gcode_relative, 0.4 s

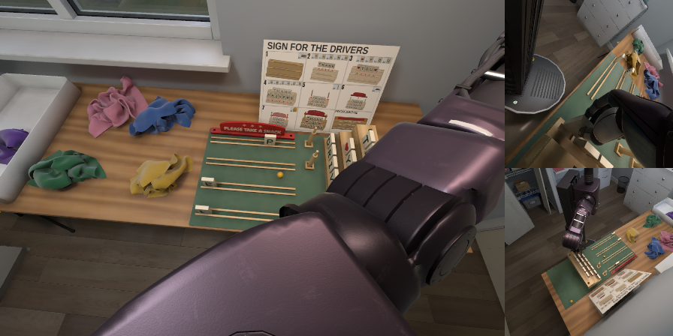R 71 -298 104, -4 -30 -95, 58 77 -26, 8, tips 13 30 104, 18 51 104, 3 51 103, -8 34 55, -18 33 50. Base. Head -32 64. Camera 102 -36 656, 37 -23 -90, -53 -85 0

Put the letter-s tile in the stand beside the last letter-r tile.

G91 G1 X-1.2 Y-3.1 Z-8.2 A-1.2 B-1.0 C0.5 S0.0
